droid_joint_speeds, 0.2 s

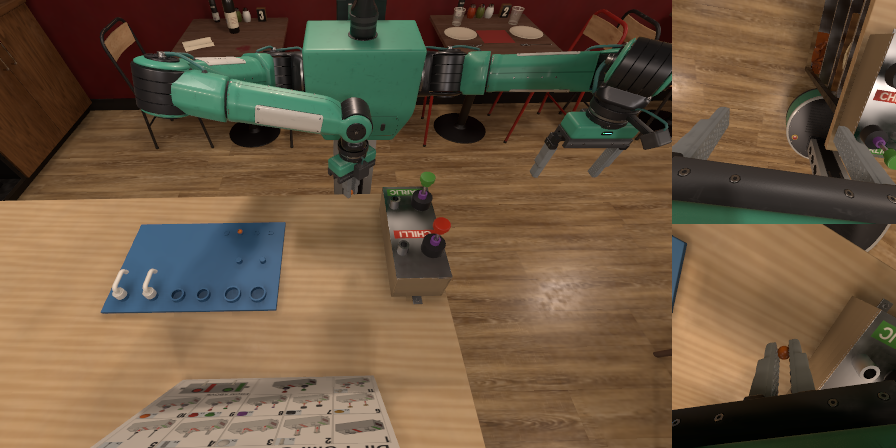R joints 114 24 -102 122 -72 78 55, 415 -33 168, 0 -1 -100, -62 79 -1, 11. L joints 118 67 -91 104 -72 111 -139, 501 401 317, 0 0 -100, 0 -100 0, 110. Torso joints 605. Base. Camera 987 -64 758, -62 -1 -79, -1 100 -1

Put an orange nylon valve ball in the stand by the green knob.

[-0.03, -0.62, 0.18, -0.43, 0.13, 0.07, -0.24, 1.00, 0.01, -0.01, 0.00, 0.00, 0.00, 0.01, 0.00, 0.00, -0.003, 0.000, 0.000, 0.00]
